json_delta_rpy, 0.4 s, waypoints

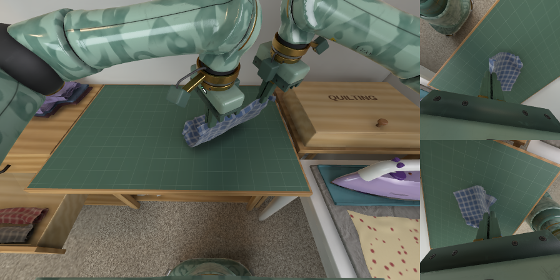R 536 -144 1019, 15 9 -98, -83 -53 -17, 2. L 445 -1 1017, 14 8 -99, 84 53 16, 2. Base. Head 0 52. Camera 177 0 1282, 62 0 -78, 0 -100 0

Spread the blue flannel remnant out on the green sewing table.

{"right": {"position": {"x": -32.2, "y": 15.4, "z": 44.1}, "rotation": {"roll": 1.4, "pitch": -1.5, "yaw": -8.3}, "grip": 0.01}, "left": {"position": {"x": -12.4, "y": 29.1, "z": 43.6}, "rotation": {"roll": 1.7, "pitch": -1.7, "yaw": -8.3}}, "base": {"forward": 0.2, "left": -0.1, "turn_left": 0.0}, "head": {"pan": 0.0, "tilt": 0.1}}
